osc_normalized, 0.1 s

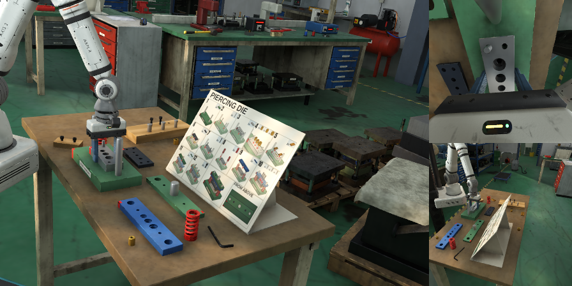R 200 -322 49, 0 0 -100, -78 63 0, 56. Base. Camera -962 -976 652, 90 24 -37, 30 -95 11

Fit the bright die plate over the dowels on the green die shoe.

[0.000, 0.000, -0.025, 0.000, 0.000, 0.000, -0.21, 0.000, 0.000, 0.000]
